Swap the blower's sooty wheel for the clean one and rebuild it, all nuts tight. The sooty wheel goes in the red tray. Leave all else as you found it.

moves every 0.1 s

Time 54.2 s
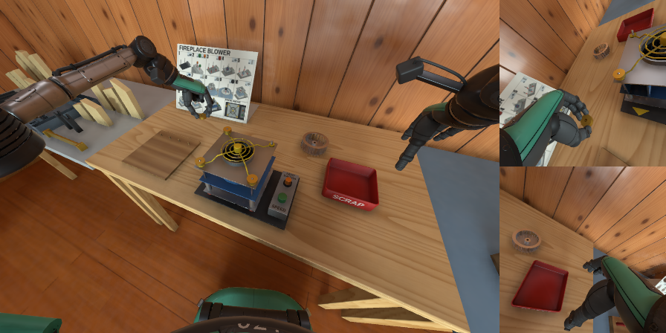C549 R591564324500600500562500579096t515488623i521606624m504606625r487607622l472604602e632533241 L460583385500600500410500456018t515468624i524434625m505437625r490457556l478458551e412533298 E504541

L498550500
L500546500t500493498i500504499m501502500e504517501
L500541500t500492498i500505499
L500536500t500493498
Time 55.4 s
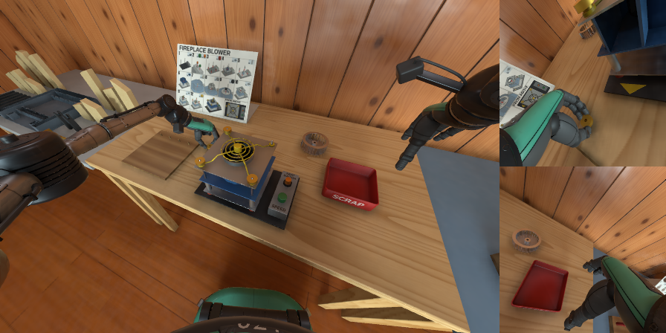C549 R591564324500600500562500579096t515488623i521606624m504606625r487607622l472604602e632533242 L460616385500600500410500456018t514469624i524434625m506437625r490457556l478458551e417549299 E504541

hold
hold
Lt502491498i499504499
L499502500t502490497i499505499
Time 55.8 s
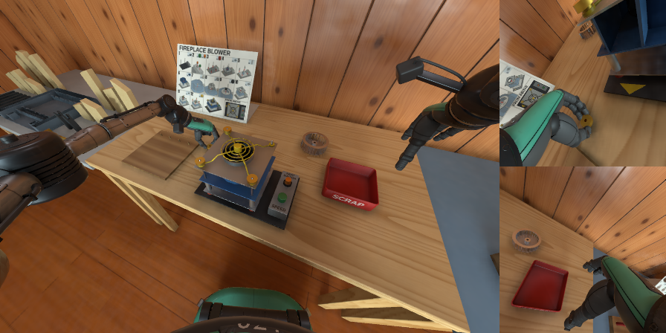C549 R591564324500600500562500579096t515488623i521606624m504606625r487607622l472604602e632533242 L460616385500600500410500456018t514469624i524434625m506437625r490457556l478458551e417549299 E504541

L499503500t502489497m500505499
L500503499
hold
hold
L500502500t501492498i499504499m500503499
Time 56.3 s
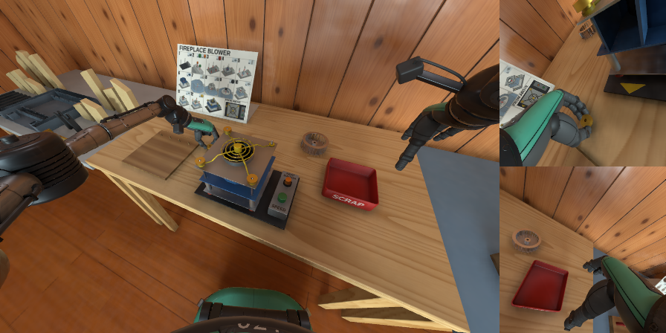C549 R591564324500600500562500579096t515488623i521606624m504606625r487607622l472604602e632533242 L460616385500600500410500456018t514468624i524434625m506437625r490457556l478458551e418549299 E504541

L500500499t500497500i500501500m500501500
Lt500501500i500499500m500499500
Lt500501500m500499500
Lt500502500i500498500m500498500
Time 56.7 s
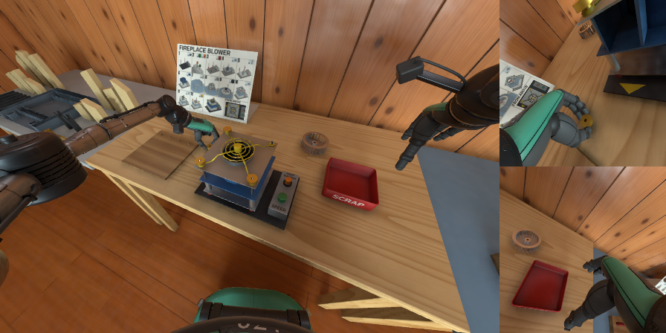C549 R591564324500600500562500579096t515488623i521606624m504606625r487607622l472604602e632533242 L460616385500600500410500456021t514470624i524433626m506436625r490457556l478458551e417549298 E504541

L500499500t500502500i500497500m500497500
L500493500t500506500i500494500m500493500r500501501l500501501
L500485500t501509500i500493500m500491500r500501502l501503503
L499476500i500496500r500502506l500501504e493487500
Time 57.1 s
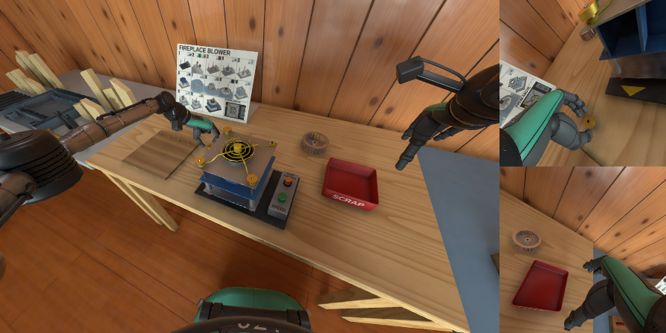C549 R591564324500600500562500579096t515488623i521606624m504606625r487607622l472604602e632533241 L460612385500600500410500456035t515477624i524426626m506428625r490458557l478460552e416548298 E504541

L500470500t501505500r500501504l500501503e492483500
L500462500l500500505e492482499
L500455500r500502503e493481499
L501449500r500502503l501500504e495479499
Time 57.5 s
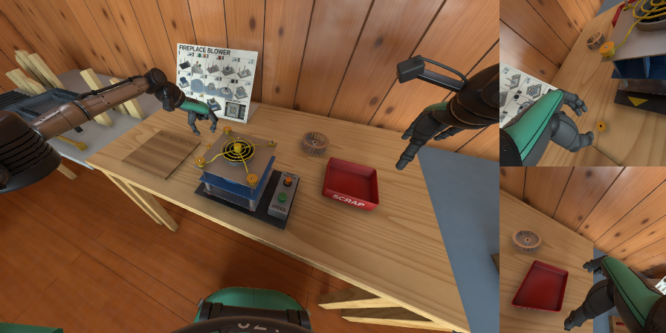C549 R591563324500600500562500579096t515488623i521606624m504606625r487607622l472604602e632533241 L460595385500600500410500456040t515480624i524426626m506426625r490460562l478461558e413540298 E504541

L501447499r500501503e497478500
L501445498500501500500e498478500
L503447496500505500500r500499501e502479502
L511452490499517500500r500499501e513482507
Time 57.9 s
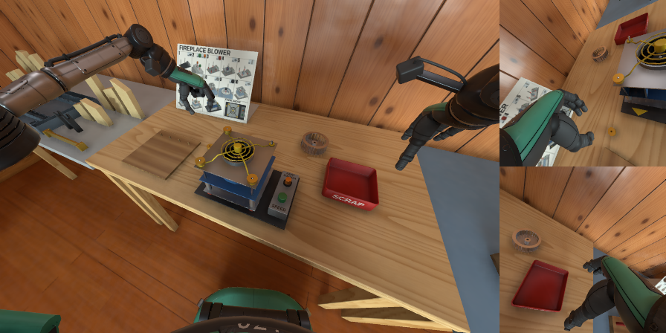C549 R591564324500600500562500579096t515488623i521606624m504606625r487607622l472604602e632533242 L461575384500600501409500459040t515480624i524426626m506426625r490461564l479461559e412531298 E504541

L521460483499530500500r500499501e524485512
L528474478500539500500r500500501e532489515
L531487476500543501500
L531497475499545501500
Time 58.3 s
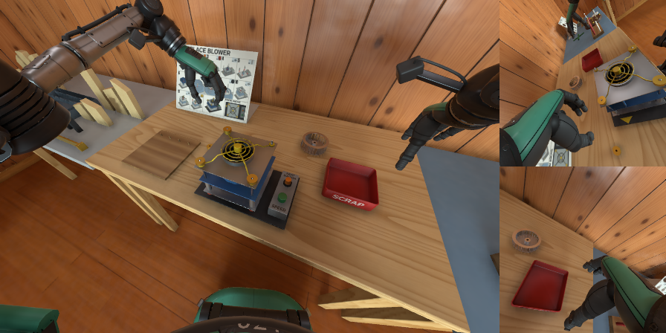C549 R591564324500600500562500579096t515488623i521606624m504606625r487607622l472604602e632533242 L473562375500600501402499519040t515480624i524426626m506426625r490460566l479461559e424526304 E504541

L530503475499545501500
L528507478499541500500
L523511481499537500500
L516515486499529500500
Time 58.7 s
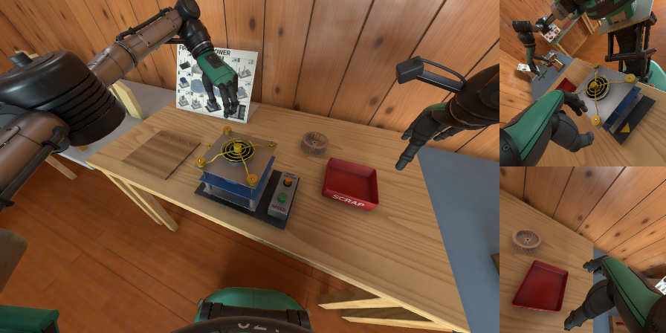C549 R591564324500600500562500579096t515488623i521606624m504606625r487607622l472604602e632533242 L483565366501600500428500570040t515480624i524426626m506426625r490460566l479461559e443526308 E504541

L510517491500520501500
L505516495500512501500
L501512498500506500500
L500506499
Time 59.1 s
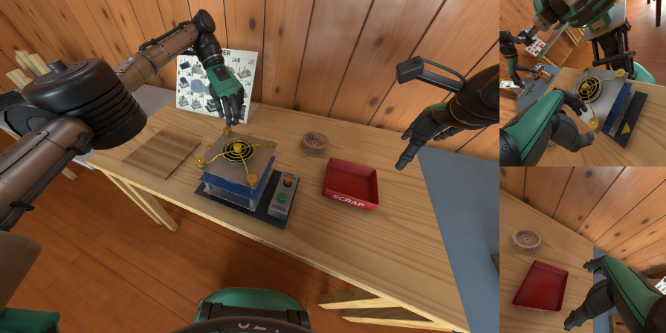C549 R591564324500600500562500579096t515488623i521606624m504606625r487607622l472604602e632533241 L485571364500600500440500580040t515480624i524426626m506426625r490460566l479461559e451528308 E504541

L500502500
hold
hold
L499506499500500501500
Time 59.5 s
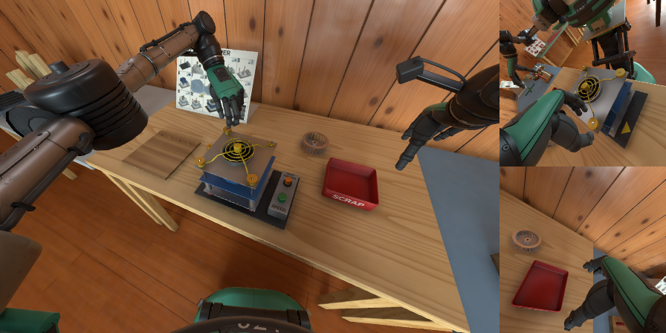C549 R591564324500600500562500579096t515488623i521606624m504606625r487607622l472604602e632533242 L485571364500600500440500580040t515480624i524426626m506426625r490460566l479461559e451528308 E504541

L499512498
L499515498
L499513499
L500511499
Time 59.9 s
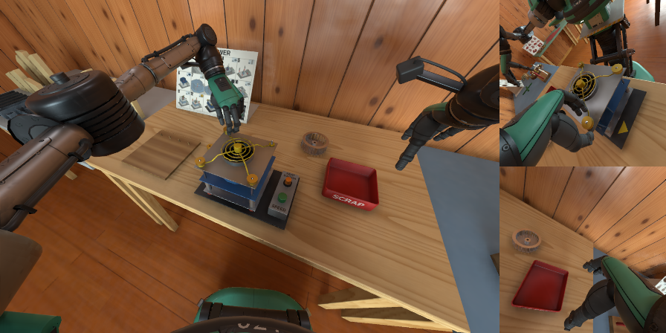C549 R591564324500600500562500579096t515488623i521606624m504606625r487607622l472604602e632533241 L485577364499600500440500580040t515480624i524426626m506426625r490460566l479461559e448531308 E504541

L500507500
L500503500
hold
hold
Lt500498500i500503500m500503500
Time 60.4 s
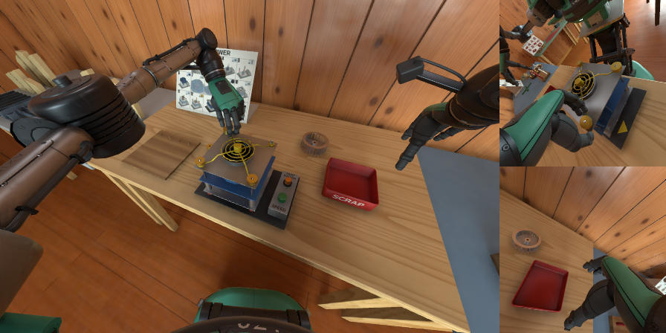C549 R591564324500600500562500579096t515488623i521606624m504606625r487607622l472604602e632533241 L485579364500600500440500580039t515480624i524426625m506426625r490460566l479461559e448532308 E504541

Lt500495500i500505500m500505500
Li500505500m500505500
L500500500500499500500t500496500i500506500m500505500
L500500500500498500500t500496500i500506500m500505500
